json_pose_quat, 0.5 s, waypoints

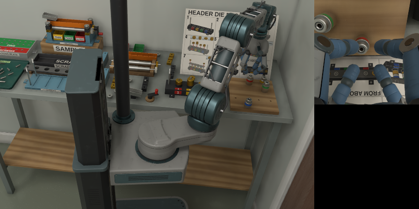R 498 391 101, -1 -1 -100, -56 83 0, 39, tips 0 -29 157, 29 0 157, 0 29 158, -29 0 158. Base. Camera -25 -837 963, 7 75 -65, 100 -7 3
{"arm": {"position": [0.498, 0.391, 0.101], "rotation": [0.004, 0.294, -0.956, 0.002], "gripper": 0.039, "thumb": [0.000, -0.029, 0.157], "index": [0.029, 0.000, 0.157], "middle": [0.000, 0.029, 0.158], "ring": [-0.029, 0.000, 0.158]}, "base": [0.000, 0.000, 0.000]}

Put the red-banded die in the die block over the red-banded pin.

{"arm": {"position": [0.507, 0.389, 0.097], "rotation": [0.000, 0.293, -0.956, 0.002], "gripper": 0.040, "middle": [0.000, 0.030, 0.158]}}
